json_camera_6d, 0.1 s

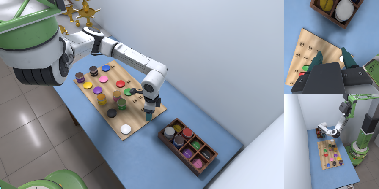R 37 92 971, -2 63 78, -15 77 -62, 64. Base. Camera 935, 3 -63 -78
{"arm": {"position": [0.037, 0.092, 0.971], "rotation": [0.988, 0.135, -0.078, -0.154, 0.768, -0.622], "gripper": 0.064}, "base": [0.000, 0.000, 0.000]}

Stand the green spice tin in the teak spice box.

{"arm": {"position": [-0.008, 0.070, 0.998], "rotation": [0.982, 0.161, -0.100, -0.188, 0.763, -0.619], "gripper": 0.064}, "base": [0.000, 0.000, 0.000]}
